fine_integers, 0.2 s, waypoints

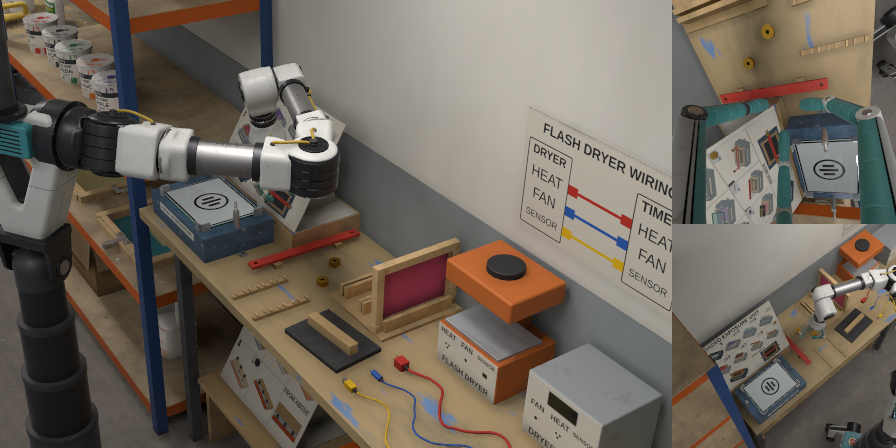R 456 -357 227, 22 -6 -97, -19 98 -10, 44, tips 0 -28 200, 25 14 199, -24 14 199. Base. Camera -1400 -1221 1331, 81 31 -50, 37 -93 1
45603,-35663,22729,-3028,29039,-1187,4371,0,-2833,19953,2462,1430,19945,-2411,1418,19946,0,0,0

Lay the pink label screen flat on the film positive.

44265,-42997,23102,-225,29422,-174,4353,0,-2846,19983,2412,1421,19987,-2438,1415,19971,2,-12,-1
